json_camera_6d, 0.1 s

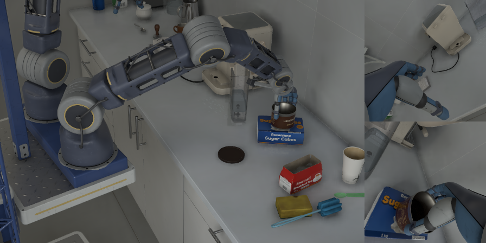R 315 -37 1846, 0 84 54, 52 -46 72, 69, tips 12 -2 105, 18 78 106, 3 81 106, -11 78 102. L -186 -393 2021, 0 84 54, -84 30 -46, 81, tips 13 10 103, 18 -89 104, 3 -89 105, -11 -90 102. Camera 1067, 0 -84 -54
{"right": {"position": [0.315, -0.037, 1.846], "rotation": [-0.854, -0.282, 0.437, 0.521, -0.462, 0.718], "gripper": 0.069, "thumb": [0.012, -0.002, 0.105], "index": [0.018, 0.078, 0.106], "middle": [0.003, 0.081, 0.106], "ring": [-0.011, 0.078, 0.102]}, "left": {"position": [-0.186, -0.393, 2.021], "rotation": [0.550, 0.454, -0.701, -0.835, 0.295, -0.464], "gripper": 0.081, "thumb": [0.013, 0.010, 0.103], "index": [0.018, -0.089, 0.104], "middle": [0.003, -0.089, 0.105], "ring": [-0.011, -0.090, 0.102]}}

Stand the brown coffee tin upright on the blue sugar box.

{"right": {"position": [0.315, -0.036, 1.846], "rotation": [-0.854, -0.282, 0.437, 0.521, -0.461, 0.719], "gripper": 0.055, "thumb": [0.012, 0.005, 0.106], "index": [0.018, 0.074, 0.106], "middle": [0.003, 0.079, 0.106], "ring": [-0.011, 0.077, 0.102]}, "left": {"position": [-0.186, -0.393, 2.021], "rotation": [0.550, 0.454, -0.701, -0.835, 0.296, -0.464], "gripper": 0.081, "thumb": [0.013, 0.010, 0.103], "index": [0.018, -0.089, 0.104], "middle": [0.003, -0.089, 0.105], "ring": [-0.011, -0.090, 0.102]}}
